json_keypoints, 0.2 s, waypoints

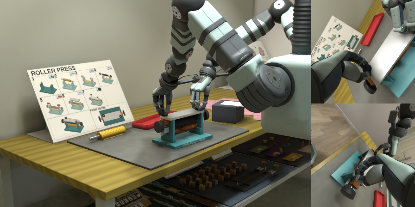R 462 -68 127, 1 0 -100, 8 100 0, 18, tips 13 24 104, 20 54 105, 5 55 104, -8 35 48. L 517 78 127, -2 0 -100, -96 29 2, 17, tips 11 -25 104, 20 -56 105, 5 -55 105, -8 -34 49. Base. Camera -460 1219 493, 65 -73 -22, -75 -66 -2
{"right": {"points": [461.7, -68.8, 247.2, 460.8, -87.3, 127.1, 463.9, -49.5, 127.3], "thumb": [13.3, 24.0, 104.0], "index": [20.1, 53.8, 104.8], "middle": [5.2, 55.2, 104.4], "ring": [-8.5, 35.0, 47.8]}, "left": {"points": [518.8, 77.7, 246.6, 498.9, 83.5, 127.0, 534.8, 72.5, 126.4], "thumb": [11.3, -25.2, 103.5], "index": [19.8, -55.8, 104.7], "middle": [4.9, -54.7, 104.8], "ring": [-8.3, -34.1, 48.9]}, "base": [0.0, 0.0, 0.000]}

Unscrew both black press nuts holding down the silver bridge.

{"right": {"points": [462.9, -69.0, 247.7, 467.6, -78.8, 127.6, 458.8, -58.1, 127.7], "thumb": [12.3, 38.9, 99.5], "index": [19.2, 47.7, 103.3], "middle": [5.2, 49.3, 102.5], "ring": [-8.4, 36.0, 46.9]}, "left": {"points": [518.3, 75.6, 247.5, 505.5, 73.9, 127.7, 528.1, 78.3, 127.4], "thumb": [14.7, -39.1, 99.3], "index": [18.9, -49.3, 102.9], "middle": [4.5, -47.6, 101.7], "ring": [-8.3, -34.6, 47.8]}}
